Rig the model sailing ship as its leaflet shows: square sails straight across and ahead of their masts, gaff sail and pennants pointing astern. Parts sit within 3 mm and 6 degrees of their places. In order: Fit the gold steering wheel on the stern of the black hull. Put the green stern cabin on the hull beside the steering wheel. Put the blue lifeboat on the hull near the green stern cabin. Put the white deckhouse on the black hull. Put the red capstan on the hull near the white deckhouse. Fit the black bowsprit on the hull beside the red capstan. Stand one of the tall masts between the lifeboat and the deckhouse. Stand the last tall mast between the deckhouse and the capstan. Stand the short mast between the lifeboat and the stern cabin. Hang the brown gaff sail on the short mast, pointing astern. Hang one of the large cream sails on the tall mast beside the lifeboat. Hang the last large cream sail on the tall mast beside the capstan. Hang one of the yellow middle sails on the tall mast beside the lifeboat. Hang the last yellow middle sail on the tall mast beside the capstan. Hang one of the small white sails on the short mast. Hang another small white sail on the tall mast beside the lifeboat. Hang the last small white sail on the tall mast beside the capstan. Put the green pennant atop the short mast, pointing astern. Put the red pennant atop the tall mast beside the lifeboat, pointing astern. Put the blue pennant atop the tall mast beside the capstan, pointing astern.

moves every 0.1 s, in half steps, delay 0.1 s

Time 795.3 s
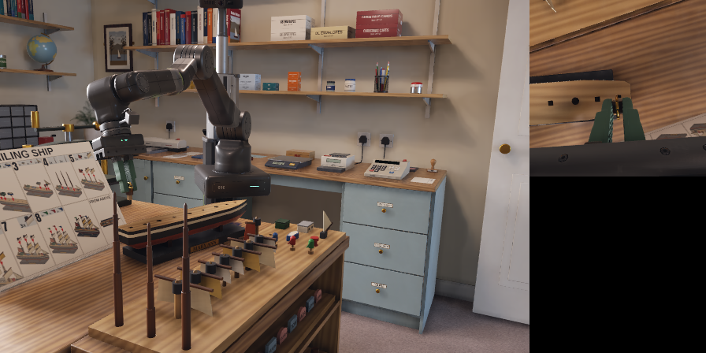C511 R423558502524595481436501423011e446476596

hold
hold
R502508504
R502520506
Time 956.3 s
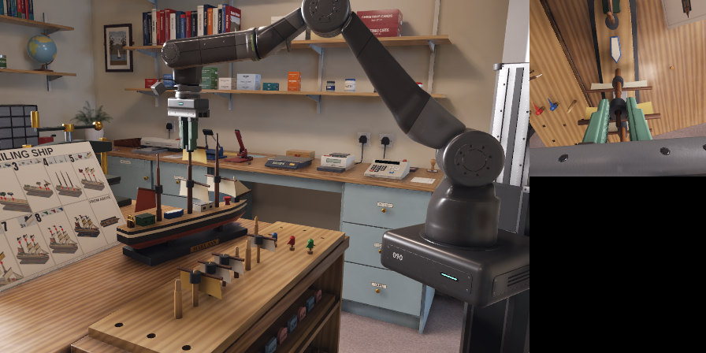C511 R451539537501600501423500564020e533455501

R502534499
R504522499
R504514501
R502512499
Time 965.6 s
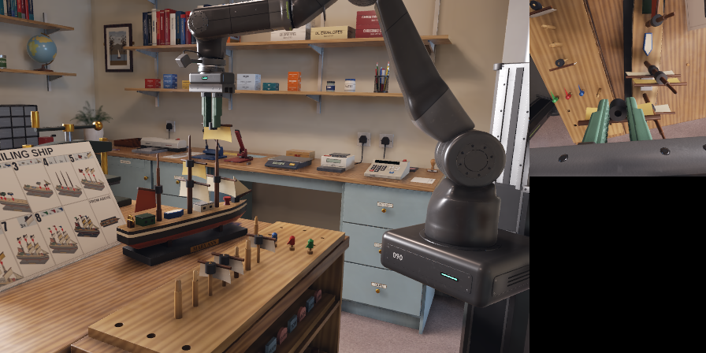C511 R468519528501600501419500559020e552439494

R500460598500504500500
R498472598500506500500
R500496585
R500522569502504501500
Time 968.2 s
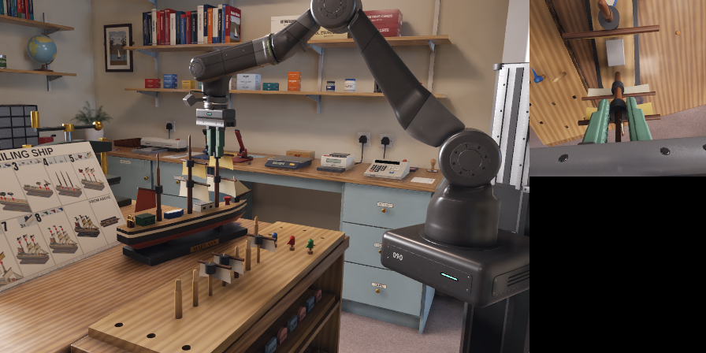C511 R467544556501600501423500564020e540451510

R502510499
hold
hold
hold
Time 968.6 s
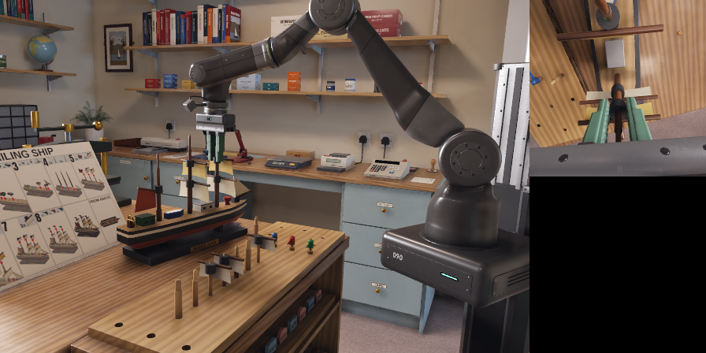C511 R467546556501600502423500564020e539452510

hold
R502498499500500500515
hold
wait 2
R502496501
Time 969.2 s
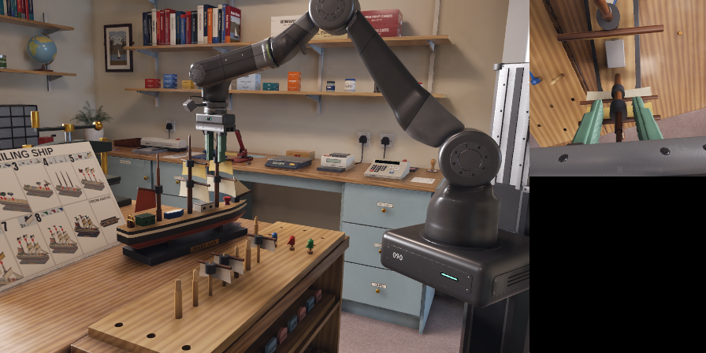C511 R467546556501600502423500564035e539452510

R502482501
R504466499
R504450499
R502440499
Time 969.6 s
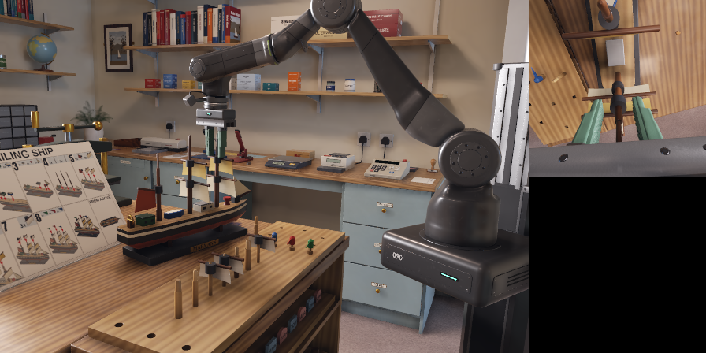C511 R467540556501600502423500564035e541450510

R502426499
R504414495500500500503
R516420475500498500500
R527442450500496500500
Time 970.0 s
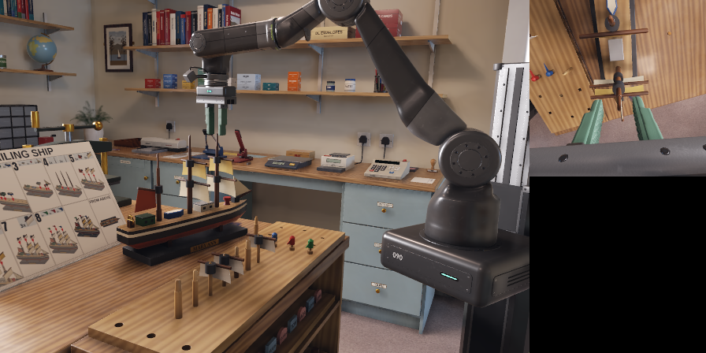C511 R467526556501600502423500564035e544447508

R541476427500494500500
R546506416498494499500
R550524410498494499500
R550528410500492500500
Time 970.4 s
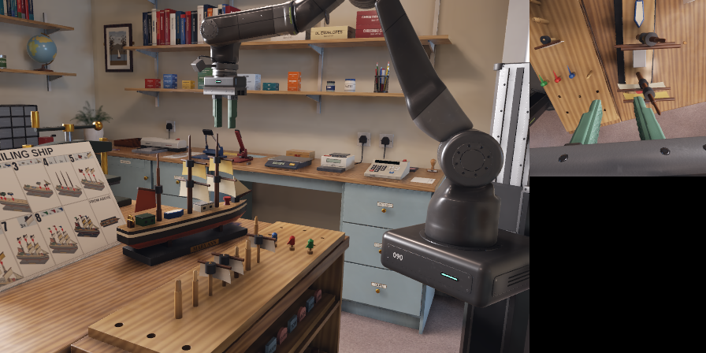C511 R476523540501600501420500560038e554439500

R550530410500492500500
R547530412498494499500
R547530412498494501500
R549532412499494502500
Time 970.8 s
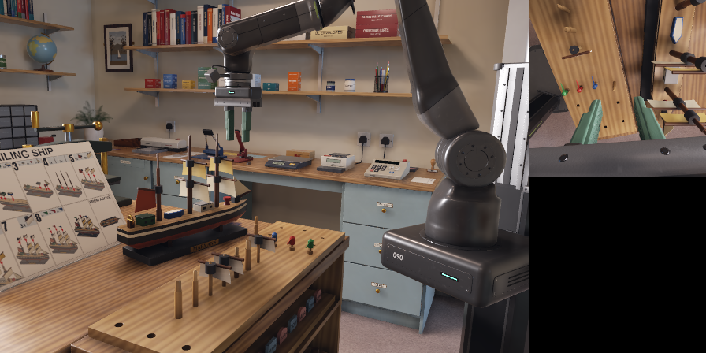C511 R485529521501600501417500556038e563432492

R548540416500494500500
R542552423498492499500
R533568437498492499500
R527582452500494500500
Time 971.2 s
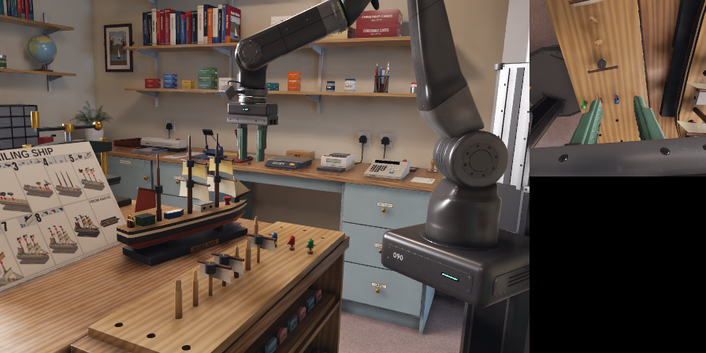C511 R495540504500600501414500551038e569429485

R521594464500494500500
R514596475498494499500
R508588486498494501500
R507580492499494502500
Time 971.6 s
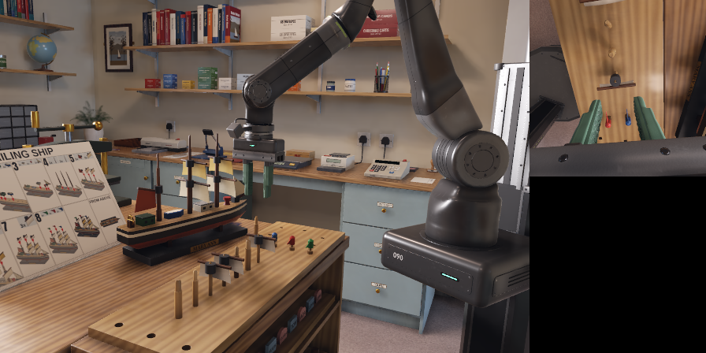C511 R498560497501600500412500548038e561433482

R506566495
R503552497500496500500
R502538499
R502526499
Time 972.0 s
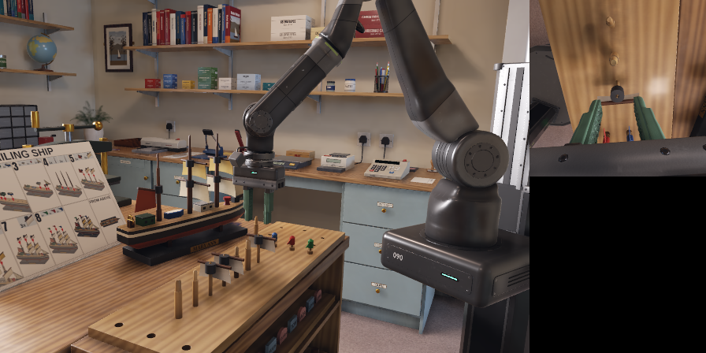C511 R499573496500600500410500545038e551439481

hold
R502502499
hold
hold
R502514501
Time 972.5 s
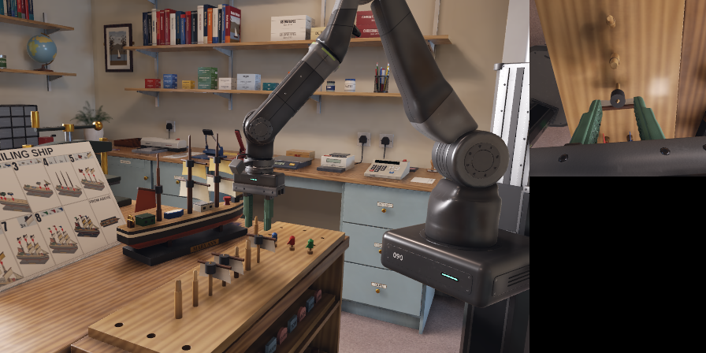C511 R499576496500600500410500545038e548440481

R504530501
R504538499
R502532499
R502520499
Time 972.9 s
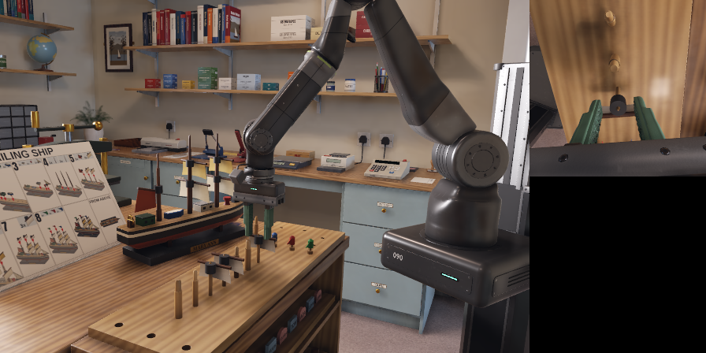C511 R499582496500600500410500545038e544443481

R502510501
hold
hold
R502498499500500500474
hold
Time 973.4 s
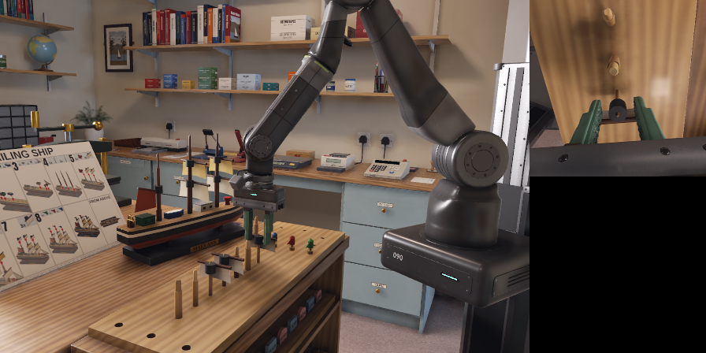C511 R499584496500600500410500545038e542445481

hold
hold
hold
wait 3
R502488499
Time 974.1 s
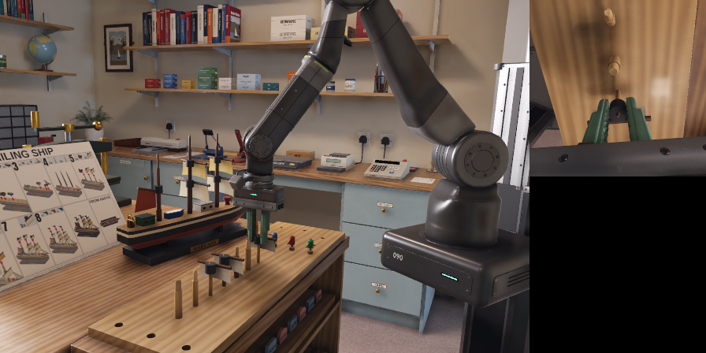C511 R499584496500600500410500545020e542445481

R502478499
R502472501
R502470501
R500460500
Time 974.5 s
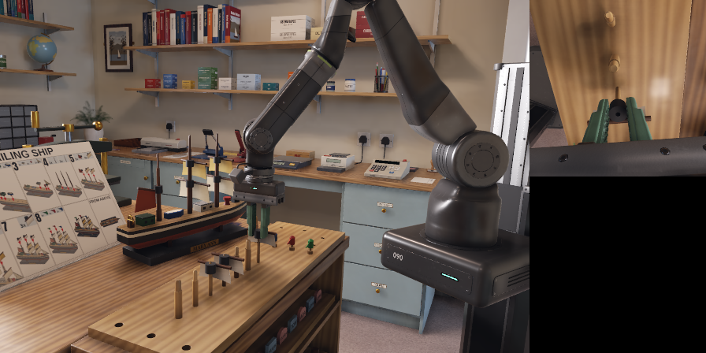C511 R499580496500600500410500545020e545443481

R493446502500502500500
R476436510500504500500
R458432517500506500500
R437434521500508500500
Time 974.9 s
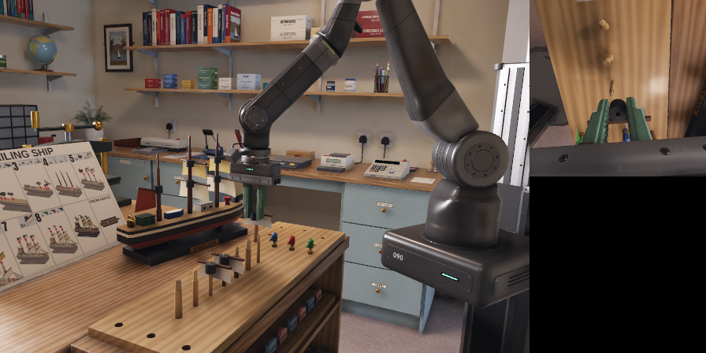C511 R495568498500600500411500546020e551439482

R426436524500508500500
R421438527502508501500
R419440528502508501500
R419440528500508500500
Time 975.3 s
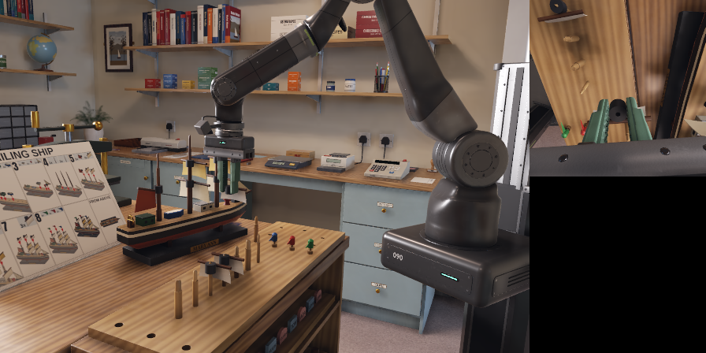C511 R479555503500600501414500552020e550439484

R419442528500508500500
R419440528502508501500
R419442528502508501500
R421442529500508500500
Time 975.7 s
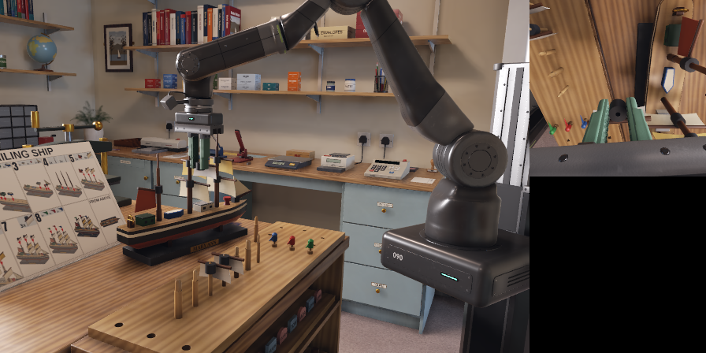C511 R461542509501600501418500557020e543444487

R421444529500508500500
R426452526502508501500
R433464522502506501500
R444482519500506500500
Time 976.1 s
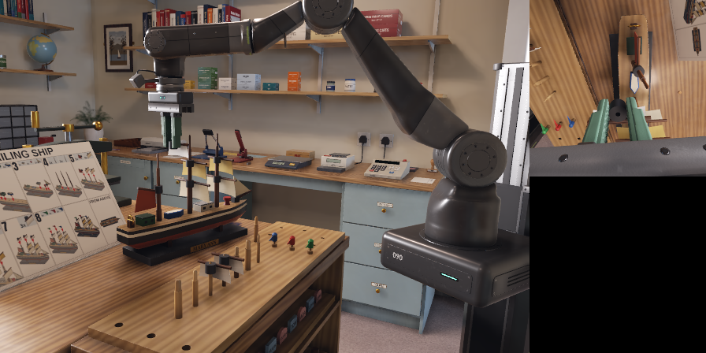C511 R442531516502600502421500562020e529457490

R458500515
R476514510
R493518504501502502500
R502510501
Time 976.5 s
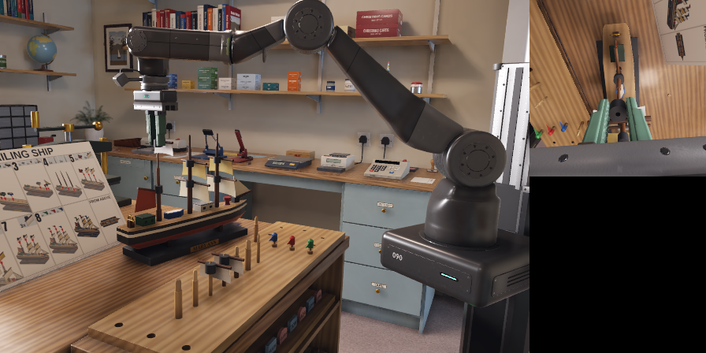C511 R435532518502600501422501563020e524465492

hold
R502498499
hold
R502500499
R504504499
R504510499
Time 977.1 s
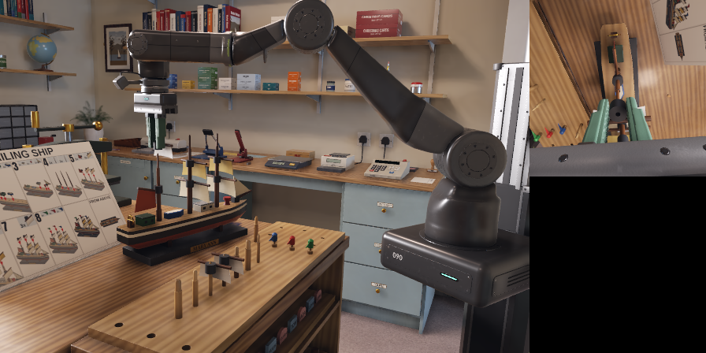C511 R435534518501600502423500564020e524465492

R502512499
R502514499
R502518499
R502522501
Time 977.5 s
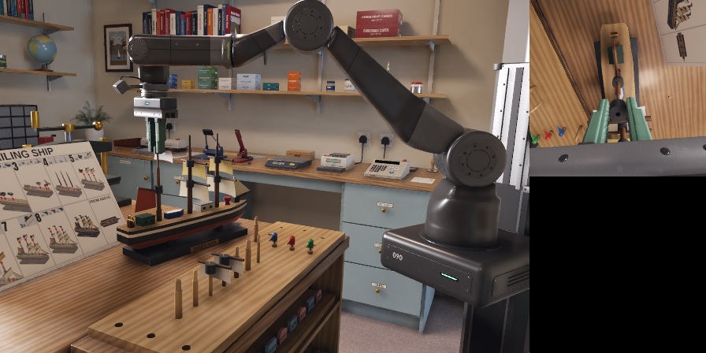C511 R435537518501600502423500564020e523465492

R504528501
R504530499
R502522499
R502514499
